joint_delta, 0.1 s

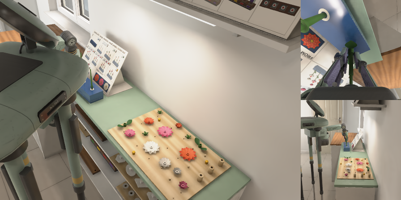R joints -80 99 77 108 94 87 -52, 724 228 108, 31 13 -94, -39 92 0, 18. Torso joints 613. Base. Camera -438 -566 878, 78 20 -59, 29 -95 7

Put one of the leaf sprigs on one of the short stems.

R500500500500500500500513 B500500500
